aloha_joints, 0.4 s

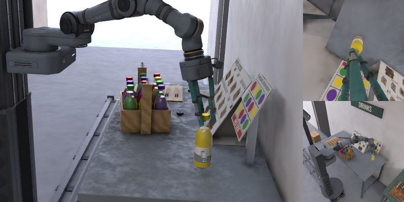R joints 9 22 62 50 -15 61 52, 715 -315 189, 24 -11 -96, -95 17 -26, 33. Torso joints 820. Base. Camera 660 -1590 660, -9 95 -31, 99 11 3
[0.150, 0.391, 1.090, 0.872, -0.254, 1.065, 0.909, 0.25, 0.820, 0.000, 0.000, 0.000]

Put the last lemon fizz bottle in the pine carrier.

[0.147, 0.396, 1.079, 0.881, -0.254, 1.067, 0.907, 0.00, 0.820, 0.000, 0.000, 0.000]
